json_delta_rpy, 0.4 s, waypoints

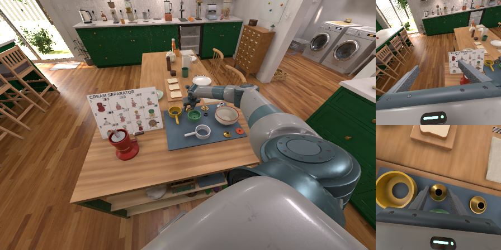R 763 -523 27, 39 -12 -91, -30 -95 0, 59. L 562 322 616, 85 -23 -47, -28 -96 -3, 128. Base. Head -36 48. Camera 119 -46 721, 54 -39 -75, -59 -81 0

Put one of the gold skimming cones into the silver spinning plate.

{"right": {"position": {"x": 0.0, "y": 1.9, "z": 21.6}, "rotation": {"roll": 0.0, "pitch": 0.1, "yaw": 0.0}, "grip": 0.36}, "left": {"position": {"x": 0.1, "y": 0.0, "z": -0.1}}, "head": {"pan": 0.1, "tilt": -0.1}}
